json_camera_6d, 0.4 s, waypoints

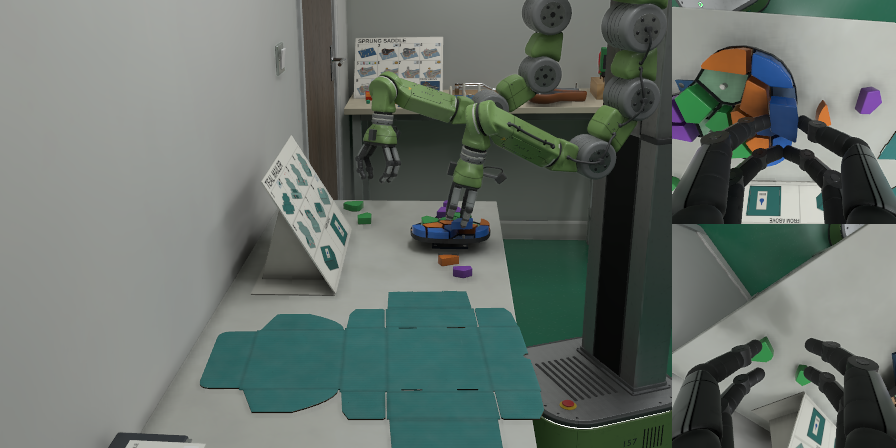R 116 -137 2387, -10 98 16, 80 17 -57, 47, tips 18 -32 146, 18 31 147, -18 31 147, -18 -31 146. L 294 -15 2030, -20 92 35, -10 33 -94, 25, tips 19 20 146, 18 -21 146, -18 -7 142, -18 6 141. Base. Camera 769, -3 -94 -34
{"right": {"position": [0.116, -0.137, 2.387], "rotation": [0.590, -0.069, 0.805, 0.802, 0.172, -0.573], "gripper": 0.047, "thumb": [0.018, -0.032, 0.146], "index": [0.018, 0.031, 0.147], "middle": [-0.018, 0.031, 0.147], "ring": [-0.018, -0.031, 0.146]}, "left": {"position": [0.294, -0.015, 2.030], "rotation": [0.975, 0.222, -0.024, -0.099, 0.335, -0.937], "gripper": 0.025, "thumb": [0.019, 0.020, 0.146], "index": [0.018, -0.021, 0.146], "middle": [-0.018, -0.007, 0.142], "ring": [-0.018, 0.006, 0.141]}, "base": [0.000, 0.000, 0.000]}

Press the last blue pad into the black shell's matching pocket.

{"right": {"position": [0.076, -0.058, 2.276], "rotation": [0.141, -0.115, 0.983, 0.990, 0.016, -0.141], "gripper": 0.047, "thumb": [0.018, -0.031, 0.146], "index": [0.018, 0.031, 0.147], "middle": [-0.018, 0.031, 0.147], "ring": [-0.018, -0.031, 0.146]}, "left": {"position": [0.294, -0.015, 2.030], "rotation": [0.975, 0.222, -0.024, -0.099, 0.335, -0.937], "gripper": 0.010, "thumb": [0.019, 0.006, 0.141], "index": [0.018, 0.000, 0.139], "middle": [-0.018, -0.001, 0.139], "ring": [-0.018, 0.000, 0.139]}, "base": [0.000, 0.000, 0.000]}
